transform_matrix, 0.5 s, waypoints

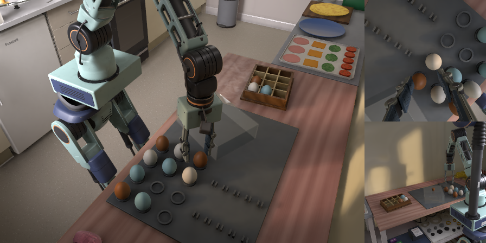R 509 -147 114, 0 0 -100, -63 -78 0, 52. Base. Camera 737 -642 720, -36 65 -67, 87 49 0
matrix: 0.776 -0.631 -0.002 0.509 -0.631 -0.776 0.000 -0.147 -0.002 0.001 -1.000 0.114; gripper: 0.052
base: 0.000 0.000 0.000

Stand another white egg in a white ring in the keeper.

matrix: 0.775 -0.632 -0.001 0.505 -0.632 -0.775 -0.004 -0.177 0.002 0.004 -1.000 0.101
